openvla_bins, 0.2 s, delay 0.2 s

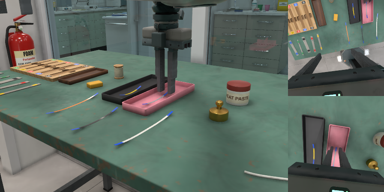R 62 -22 773, 3 94 34, 78 20 -59, 24. L -322 -214 674, 2 94 34, 74 21 -63, 128. Camera 272, -2 -94 -34

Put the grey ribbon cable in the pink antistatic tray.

118 107 105 128 128 128 114 128 128 128 128 128 128 255
